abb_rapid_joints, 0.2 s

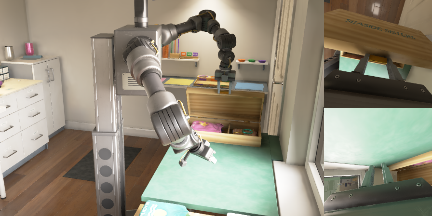R joints 43 63 -109 128 19 -32 47, 366 -217 110, 53 51 -67, -69 72 0, 22. L joints 110 36 -123 115 -72 2 63, 484 309 272, 3 15 -99, 98 -21 0, 50. Torso joints 802. Base. Camera 208 -1473 742, -4 95 -31, 100 4 1
T_ROB_R: MoveAbsJ [42.5,63.1,-109.2,127.8,18.8,-32.1,47.4], vmax, fine, tool0;
T_ROB_R: g_MoveTo 22.4;
T_ROB_L: MoveAbsJ [110.0,35.7,-122.9,114.8,-72.1,2.1,63.2], vmax, fine, tool0;
T_ROB_L: g_MoveTo 49.8;
Set_torso [801.7];
Set_base [0.0,0.0,0.0];

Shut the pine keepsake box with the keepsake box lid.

T_ROB_R: MoveAbsJ [42.4,63.1,-109.2,127.8,18.9,-31.9,47.2], vmax, fine, tool0;
T_ROB_L: MoveAbsJ [109.9,35.5,-122.7,115.0,-72.0,2.3,63.6], vmax, fine, tool0;
T_ROB_L: g_MoveTo 39.8;
Set_base [-0.2,0.0,0.0];
